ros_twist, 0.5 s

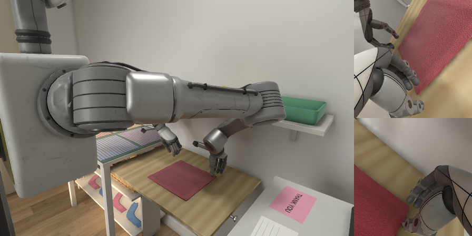R 697 -101 770, -3 6 -100, 98 18 -2, 28, tips 15 29 134, 25 73 136, 7 72 135, -11 73 132. L 674 168 786, 35 1 -94, 3 100 2, 28, tips 15 -28 134, 25 -73 135, 6 -73 135, -12 -74 132. Base. Camera -69 -563 1299, 70 66 -29, 69 -72 2

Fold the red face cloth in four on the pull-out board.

right_twist: {linear: {x: -0.007, y: 0.001, z: -0.015}, angular: {x: 0.00, y: 0.02, z: 0.01}}
right_gripper: {position: 0.028}
right_thumb: {thumb_x: 0.000, thumb_y: 0.000, thumb_z: 0.000}
right_index: {index_x: 0.000, index_y: 0.000, index_z: 0.000}
right_middle: {middle_x: 0.000, middle_y: 0.000, middle_z: 0.000}
right_ring: {ring_x: 0.000, ring_y: 0.000, ring_z: 0.000}
left_twist: {linear: {x: 0.002, y: -0.003, z: -0.005}, angular: {x: 0.02, y: -0.02, z: -0.06}}
left_gripper: {position: 0.028}
left_thumb: {thumb_x: 0.000, thumb_y: 0.000, thumb_z: 0.000}
left_index: {index_x: 0.000, index_y: 0.000, index_z: 0.000}
left_middle: {middle_x: 0.000, middle_y: 0.000, middle_z: 0.000}
left_ring: {ring_x: 0.000, ring_y: 0.000, ring_z: 0.000}
cmd_vel: {linear: {x: 0.001, y: 0.000}, angular: {z: -0.003}}
